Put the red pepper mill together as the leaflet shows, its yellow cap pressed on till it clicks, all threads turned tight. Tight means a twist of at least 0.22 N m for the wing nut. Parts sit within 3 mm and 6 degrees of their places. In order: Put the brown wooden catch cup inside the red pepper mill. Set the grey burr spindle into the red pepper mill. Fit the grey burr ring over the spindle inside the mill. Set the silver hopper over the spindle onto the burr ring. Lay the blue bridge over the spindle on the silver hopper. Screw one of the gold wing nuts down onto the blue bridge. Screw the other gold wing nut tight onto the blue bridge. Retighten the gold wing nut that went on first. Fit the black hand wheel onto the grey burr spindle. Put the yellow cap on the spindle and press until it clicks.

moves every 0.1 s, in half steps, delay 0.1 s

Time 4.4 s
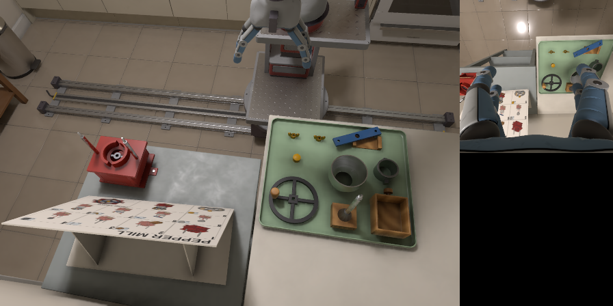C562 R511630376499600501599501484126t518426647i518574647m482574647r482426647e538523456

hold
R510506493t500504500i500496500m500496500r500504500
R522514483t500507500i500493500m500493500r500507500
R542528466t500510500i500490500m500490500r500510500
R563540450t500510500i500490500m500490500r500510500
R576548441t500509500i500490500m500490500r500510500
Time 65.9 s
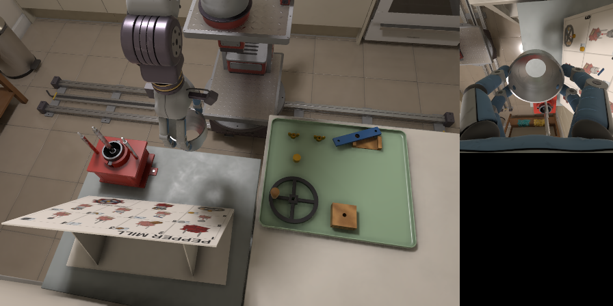C562 R455649345500600500478500403079t519451647i518546647m482544647r482453647e471536424

R394456504501512502500
R394456504500512500500
R394454507500512500500
R392454506501512502500
R392456506501514502500
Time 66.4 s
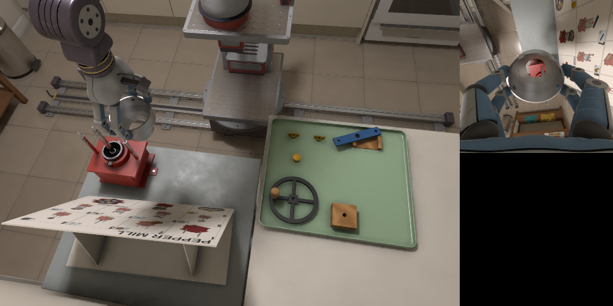C562 R427637347500600501467501406079t519451647i518546647m482544647r482453647e461536427

R392472506501514502500
R397496505500512500500
R429544502500508500500
R467588501
R493612500
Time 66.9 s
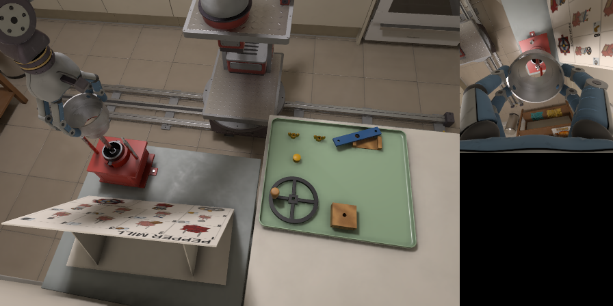C562 R406643348501600502459502409079t519451647i518546647m482544647r482453647e450542422

R497610499499500503500
R500588500
R502560499
R501530502
hold
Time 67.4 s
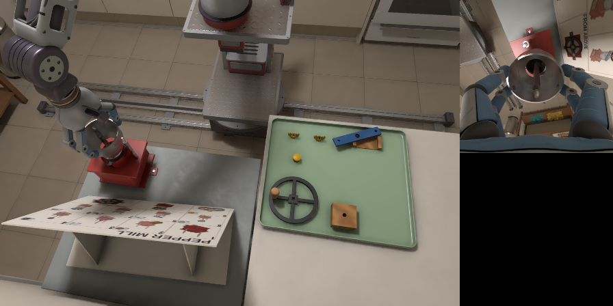C562 R406663348499600501459501409079t519451647i518546647m482544647r482453647e447547416

hold
hold
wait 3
R496502498499500498500
R495506496498500497500
R496508498498500497500
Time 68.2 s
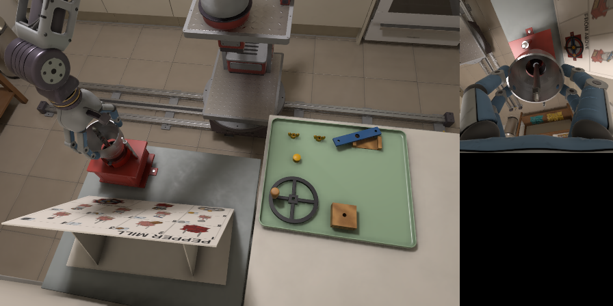C562 R406664348501600500459501409079t519451647i518546647m482544647r482453647e446548415

R500506500
R500508500
R500510500
R500512500
R500512500
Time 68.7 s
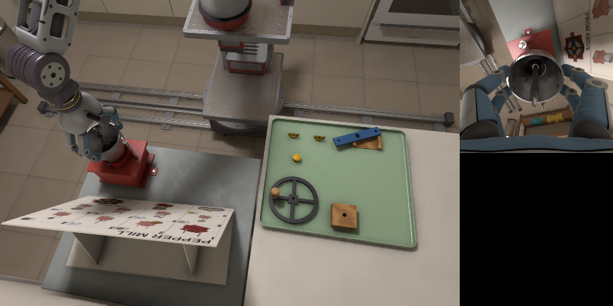C562 R405666348501600500459501409079t519451647i518546647m482544647r482453647e445549414

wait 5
R500502500t500507500i501487499m501488499r501515499
Rt500501500i500500501m500500501r500500501
Rt500499500i500501500m500501500r500499500
hold
Rt500499500i500500499m500500499r500500499
Ri500501500m500501500r500499500
Rt500495500i500505500m500505500r500496500
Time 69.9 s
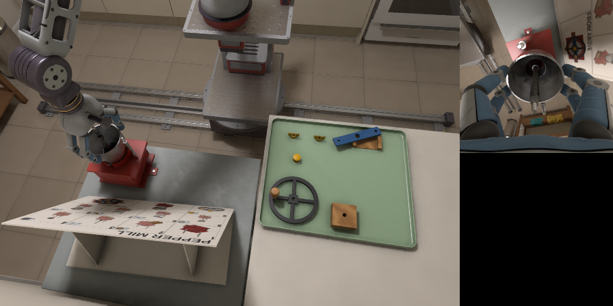C562 R406667348501600500459501409084t519449647i518548646m482546646r482451646e445550414

Rt500492500i500510500m500512500r500491500
Ri500508500m500510500r500493500
Rt499498500
Ri500501500m500502500r500499500
hold
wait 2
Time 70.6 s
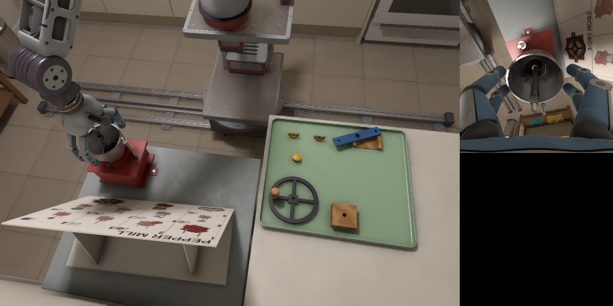C562 R406667348501600500459501409099t518443647i518557647m482557647r482443647e445550414

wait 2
R501480502
R501454502
R501422502
R508410502t500502500i500498500m500498500r500502500
R542434505500496500500t500506500i500495500m500495500r500505500
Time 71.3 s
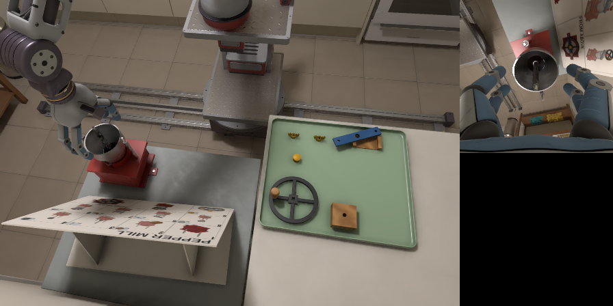C562 R406654348501600500459500409098t518443647i518557647m482557647r482443647e448545419

R582478507500490500500t500509500i500491500m500491500r500509500
R606514510500486500500t500511500i500489500m500489500r500511500
R610526512503486501500i500488500m500489500r500512500
R610532512503488501500t500505500i500488500m500489500r500512500
R612532511500488500500t500504500i500488500m500488500r500512500
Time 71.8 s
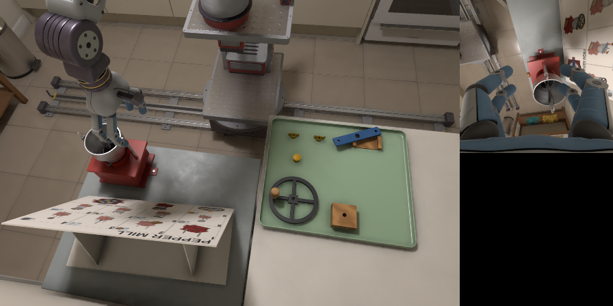C562 R431655350500600501469501405071t518455647i518542646m482543647r482458646e461539423

R612530511500486500500t500505500i500488500m500488500r500512500
R610530509500486500500t500507500i500488500m500488500r500512500
R610530512502488499500t500508500i500490500m500489500r500510500
R610532512502488499500t500510500i500495500m500495500r500505500
R610532512500486500500t500511500i500496500m500495500r500504500
